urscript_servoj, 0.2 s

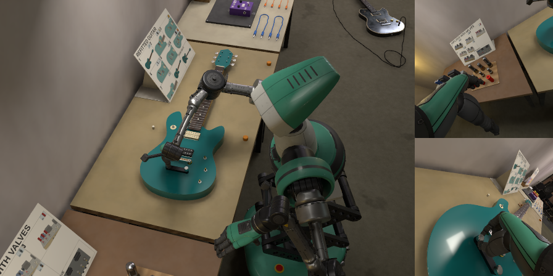R joints 123 10 -110 80 89 -109 143, 562 -65 78, 1 -2 -100, 18 -98 2, 3, tips 13 35 124, 16 60 125, 7 45 63, -10 43 56, -22 42 50. L joints 1 70 72 128 92 -113 20, 336 415 259, 0 0 -100, -100 0 0, 96, tips 15 12 123, 21 -106 124, 4 -106 125, -13 -107 122, -28 -104 102. Torso joints 143. Base. Camera 439 1023 1400, -3 -68 -74, -100 7 -3
servoj([2.1525, 0.1678, -1.9152, 1.3951, 1.5470, -1.8954, 2.4954]) # right
rq_move(247) # right
set_thumb([0.013, 0.035, 0.124]) # right
set_index([0.016, 0.060, 0.125]) # right
set_middle([0.007, 0.045, 0.063]) # right
set_ring([-0.010, 0.043, 0.056]) # right
set_little([-0.022, 0.042, 0.050]) # right
servoj([0.0166, 1.2177, 1.2618, 2.2273, 1.5993, -1.9703, 0.3454]) # left
rq_move(0) # left
set_thumb([0.015, 0.012, 0.123]) # left
set_index([0.021, -0.106, 0.124]) # left
set_middle([0.004, -0.106, 0.125]) # left
set_ring([-0.013, -0.107, 0.122]) # left
set_little([-0.028, -0.104, 0.102]) # left
set_torso([0.143])
set_base([0.000, 0.000, 0.0000])

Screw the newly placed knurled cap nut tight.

servoj([2.1550, 0.1630, -1.9128, 1.3822, 1.5459, -1.8979, 2.4854]) # right
rq_move(245) # right
set_thumb([0.012, 0.034, 0.124]) # right
set_index([0.016, 0.061, 0.125]) # right
set_little([-0.021, 0.041, 0.051]) # right
servoj([0.0156, 1.2168, 1.2608, 2.2274, 1.5983, -1.9693, 0.3447]) # left
set_base([0.000, 0.000, 0.0002])
